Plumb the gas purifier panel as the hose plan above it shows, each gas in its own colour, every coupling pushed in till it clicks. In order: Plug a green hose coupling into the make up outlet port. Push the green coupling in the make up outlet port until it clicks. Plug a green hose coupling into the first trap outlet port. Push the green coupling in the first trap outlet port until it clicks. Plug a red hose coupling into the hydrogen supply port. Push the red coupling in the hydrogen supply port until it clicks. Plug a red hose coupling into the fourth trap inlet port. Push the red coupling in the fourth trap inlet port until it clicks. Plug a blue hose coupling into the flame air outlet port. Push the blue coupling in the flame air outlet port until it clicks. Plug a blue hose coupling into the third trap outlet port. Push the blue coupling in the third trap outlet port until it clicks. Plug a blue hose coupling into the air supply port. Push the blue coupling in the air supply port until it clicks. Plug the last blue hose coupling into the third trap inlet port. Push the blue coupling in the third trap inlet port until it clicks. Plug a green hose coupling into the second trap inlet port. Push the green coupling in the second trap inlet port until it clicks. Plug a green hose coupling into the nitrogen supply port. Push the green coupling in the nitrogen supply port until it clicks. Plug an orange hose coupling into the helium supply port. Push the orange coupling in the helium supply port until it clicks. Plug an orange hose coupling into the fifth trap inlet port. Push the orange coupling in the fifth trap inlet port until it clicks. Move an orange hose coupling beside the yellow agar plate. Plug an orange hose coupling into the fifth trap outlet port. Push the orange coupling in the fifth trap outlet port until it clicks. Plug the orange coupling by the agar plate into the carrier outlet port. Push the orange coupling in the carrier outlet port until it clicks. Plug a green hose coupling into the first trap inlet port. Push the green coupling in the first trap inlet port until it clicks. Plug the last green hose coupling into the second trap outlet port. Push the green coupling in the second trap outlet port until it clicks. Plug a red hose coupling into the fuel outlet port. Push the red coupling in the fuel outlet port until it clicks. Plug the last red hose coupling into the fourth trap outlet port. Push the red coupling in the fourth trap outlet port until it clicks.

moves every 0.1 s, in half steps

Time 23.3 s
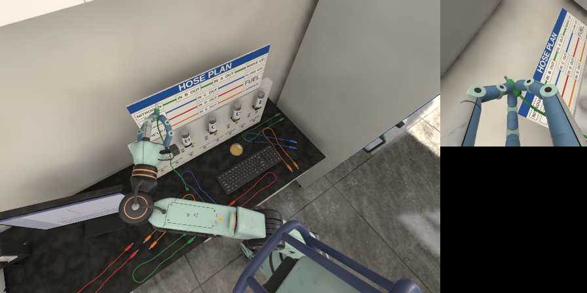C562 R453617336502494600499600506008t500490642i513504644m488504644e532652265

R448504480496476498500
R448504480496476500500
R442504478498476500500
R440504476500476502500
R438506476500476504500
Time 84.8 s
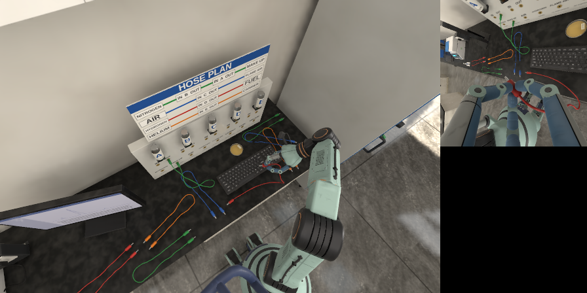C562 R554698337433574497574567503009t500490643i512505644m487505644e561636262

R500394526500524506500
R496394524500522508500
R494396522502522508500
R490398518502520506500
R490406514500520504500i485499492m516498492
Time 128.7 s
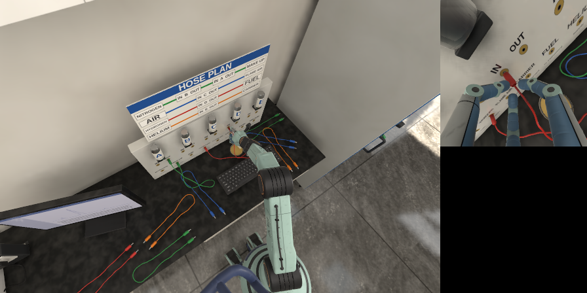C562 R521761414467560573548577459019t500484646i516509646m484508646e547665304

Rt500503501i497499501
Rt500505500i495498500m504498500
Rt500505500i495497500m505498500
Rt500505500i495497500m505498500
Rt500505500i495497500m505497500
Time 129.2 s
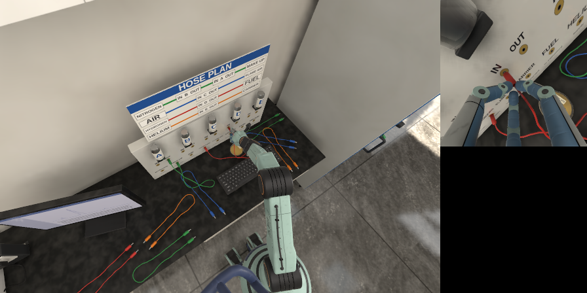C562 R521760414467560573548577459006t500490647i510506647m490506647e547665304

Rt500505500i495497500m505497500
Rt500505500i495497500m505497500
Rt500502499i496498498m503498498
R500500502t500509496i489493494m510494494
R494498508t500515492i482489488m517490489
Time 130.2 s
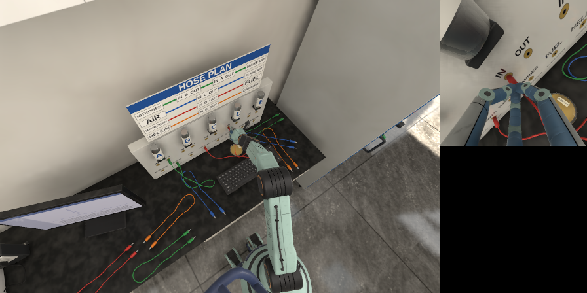C562 R520759416467561573548577458000t500497646i506507648m495508647e547666305

R482500524t500504498i491491494m508491495
R488504516
Rt500508496i489494494m509494495
Rt500509495i488494493m510494494
Rt500505497i493496496m505497497
hold
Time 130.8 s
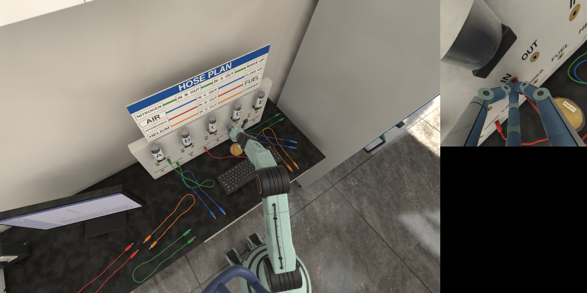C562 R517758419467560573548577458000t500493647i507503648m494504647e546667306

Rt500504498i494497497
R502502498t500500499i499500498m501500499
R504500492t500491499i507505499m493505499
R510492482t500485499i512509499m488508500
R516486474t500486500i512508500m488507500
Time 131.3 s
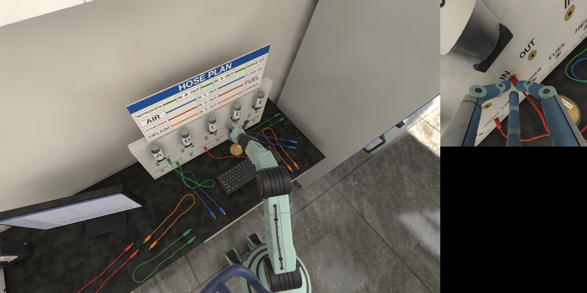C562 R519757416467560573548577458017t500483646i514508646m487509646e546665304

R518480474
R516474476
R512470480t500500499i501500500m499500500
R510470482t500501500
R506480490
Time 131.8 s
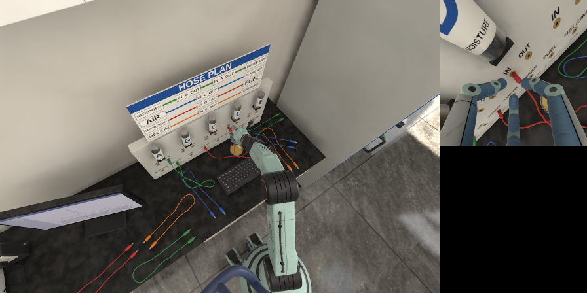C562 R522750410467560573548577458028t500478646i520512647m481511647e548658298

hold
hold
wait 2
Rt500503499i497498499m503498499
R500500498t500508497i490494496m509494496
R502500496t500504498i495497498m504497498
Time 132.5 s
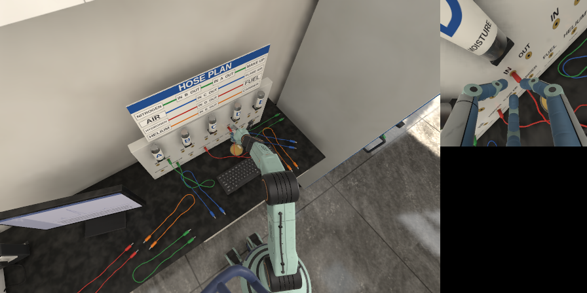C562 R523750410467560573548577458022t500481646i517510646m484509645e549657297

R502506498t500507497i490494496m509495496
R496544512t500496502i504502502m496503502
R490578526m495503503
R492560522
hold
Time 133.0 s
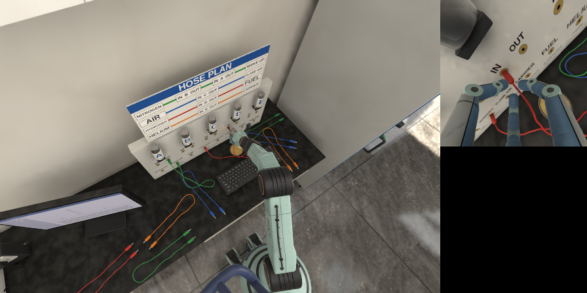C562 R521760413467560573548577458020t500481646i515509646m484509646e547665304

hold
Rt500505500i497498500m504498500
hold
R500502502t500505500i496498500m505497500
Rt500505500i496498500m505497500
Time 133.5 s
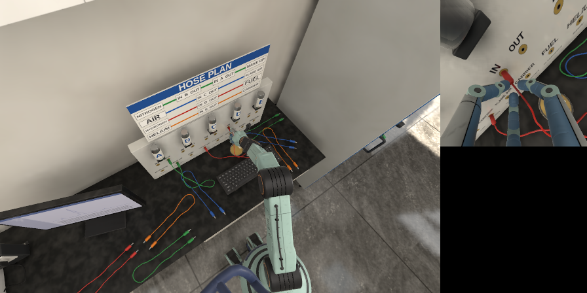C562 R521761414467560573548577458016t500484647i514508646m486508647e547665304

Rt500505500i496498500m505497500
Rt500505500i496498500m505497500
Rt500505500i496498500m505497500
Rt500505500i496498500m505497500
Rt500505500i496498500m505497499
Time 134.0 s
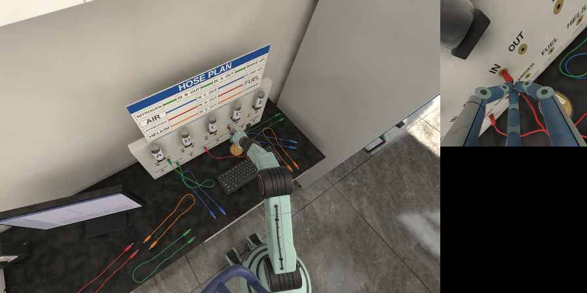C562 R521761414467560573548577458003t500492647i509505646m492505647e547665304

Rt500505500i496497500m506496499
Rt500506500i495497500m507496499
Rt500506499i494496499m507495498
Rt500506498i493495498
Rt500506497i494496497m507495496
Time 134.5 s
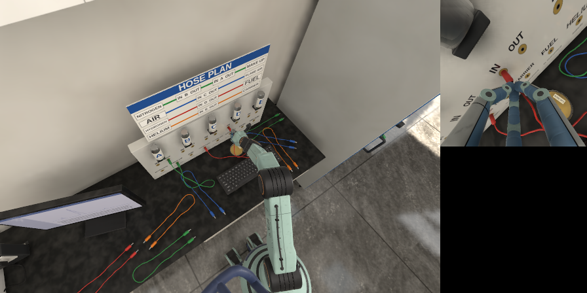C562 R522761414467560573548577458000t500495648i507505648m494505649e548665304

Rt500512494i488492492m514491491
Rt500517490i481488486m521487485
Rt500521487i476485481m526484480
Ri476485482
R498500502
R492496508
R488494514
R486492520
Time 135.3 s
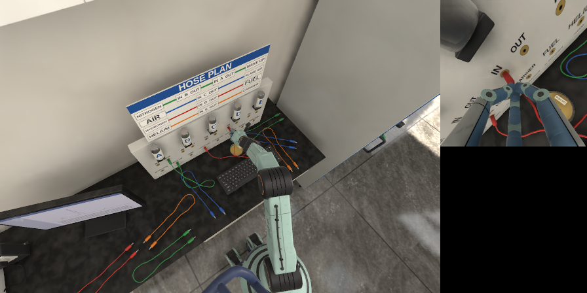C562 R521760414467560573548577458000t500497647i505506648m495506649e547665304

R484492522
R482492524
R480492526
R482494524t500514491
R482496522
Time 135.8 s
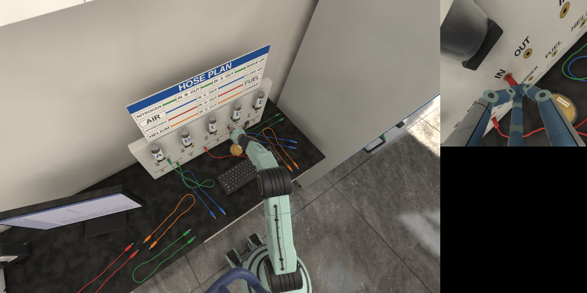C562 R520759416468561572548576457004t500504644i506512649m495512649e546666305

Rm525477480
Rt500511493
hold
hold
R494500506t500509494i476481482m526480481
R504500494t500500498i485487488m516486487
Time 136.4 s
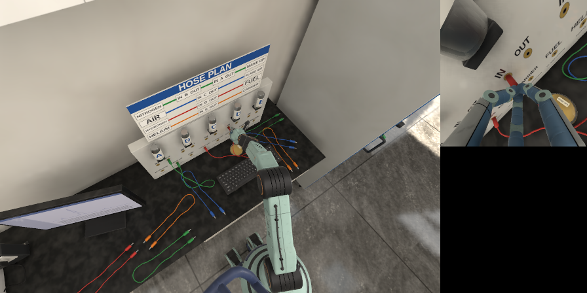C562 R520759416468561572548576457003t500503644i506511649m496512649e546666305

R510492484t500485501i500496495m499496495
R514484476t500479501i511502497m488503497
R516476474t500480502i513503499m486504498
R516476476m488503501
R514470480m493500501
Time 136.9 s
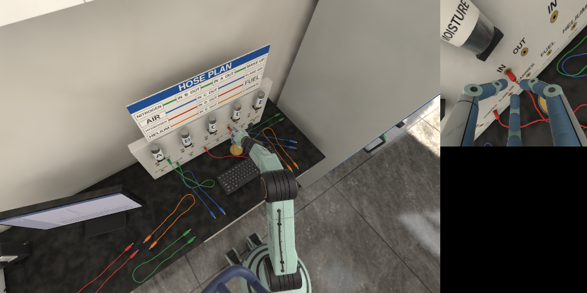C562 R523755411467560573548577458024t500480647i517511646m484512646e548660300

R512468484
R506480490
hold
hold
hold
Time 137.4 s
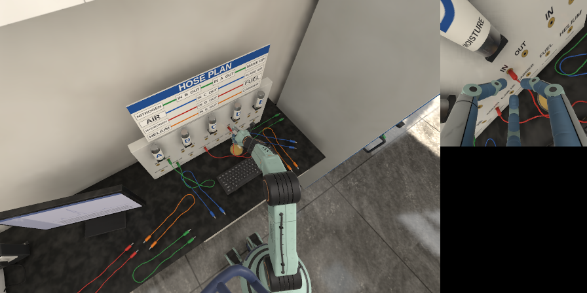C562 R525750408467560573548577458028t500478647i519511647m481511647e549657297

hold
R514468478
R528434456
R534420446
R532426448
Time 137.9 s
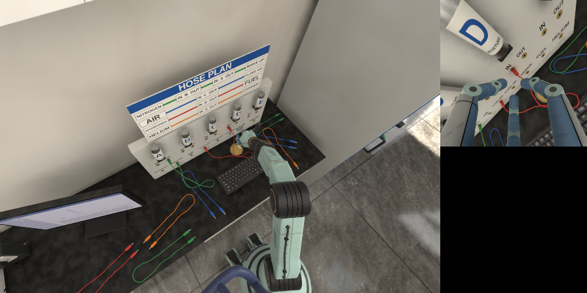C562 R530737399467559573548578459028t500478647i519511647m481511647e552648287

R532426450
R530430454
R520456470
hold
hold
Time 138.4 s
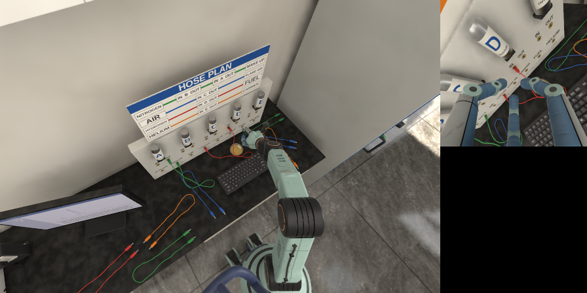C562 R535725391467560573548577459028t500478647i519511647m481511647e554640273

hold
R498500498
R488502498500494498500
R460512496500480494500
R420526488500458488500
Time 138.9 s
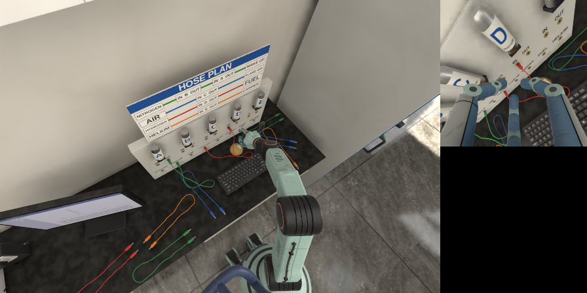C562 R531726391463561571552576462028t500478647i519511647m481511647e553641274

R378540472502436482500
R350556448502416478500
R332572416502396476500
R328586382502380474500
R344596350500370474500
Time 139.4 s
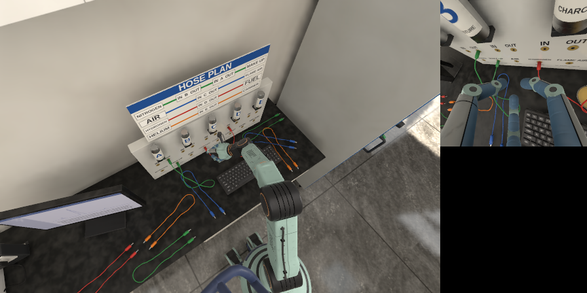C562 R486746367435573519575559530028t500478647i519511647m481511647e545649285

R374600324496362476500
R414598312492356478500
R456590316486356478500
R494578336482364478500
R522562366480376478500
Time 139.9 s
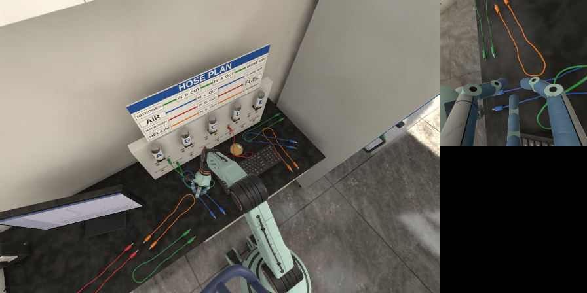C562 R472771318479582446503556583028t500478647i519511647m481511647e524664295

R536546396478388476500
R540530426478404476500
R534518452482422478500
R526510472486442482500
R518504484490462486500
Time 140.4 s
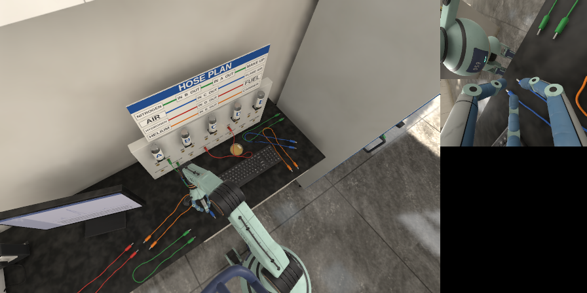C562 R483777303538570440461571558028t500478647i519511647m481511647e507677293

R508500494494480492500
R504500498
hold
hold
R494492508500500498500
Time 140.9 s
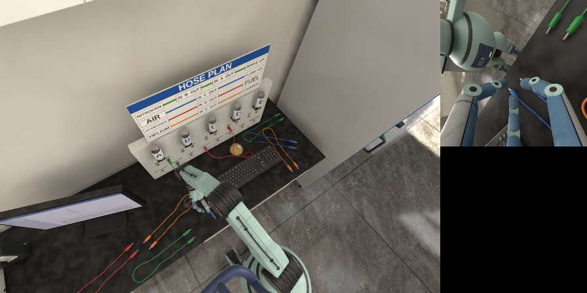C562 R483776303543568441459573555028t500478647i519511647m481511647e505679293

R488488516
R486520520
R486556522
R492566514
R498558504
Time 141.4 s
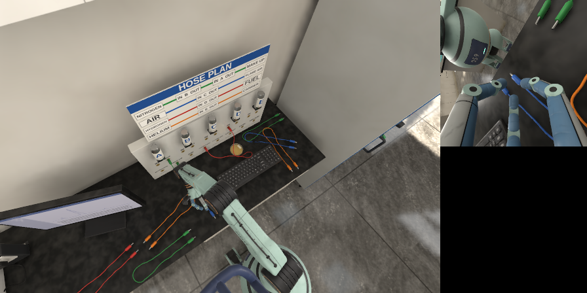C562 R480786307544568441460574554028t500478647i519511647m481511647e501688297

R502542498
R504526496
R502514498
R500508498
hold
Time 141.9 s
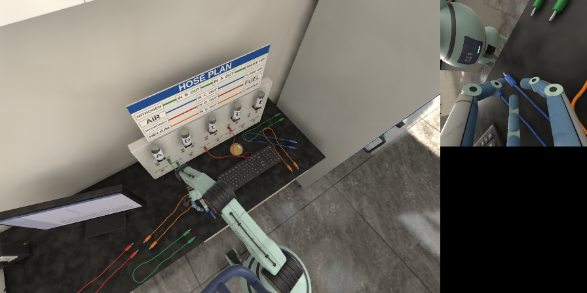C562 R481791307544568441460573555028t500478647i519511647m481511647e500692298

hold
hold
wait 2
R518508490500498500500
R534516480500496500500
R538518476500494500500
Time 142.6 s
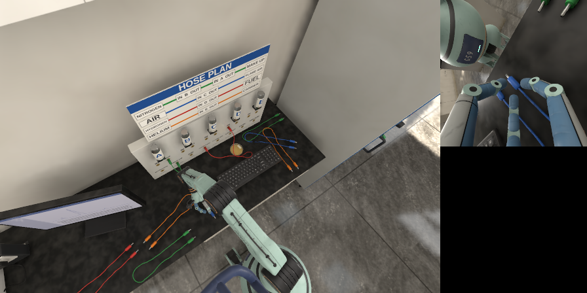C562 R485794304545568442459573554028t500478647i519511647m481511647e501690297

R534518478500494500500
R522520488
R508520498
R500518500
R498516500t500503500i497498500m502498500
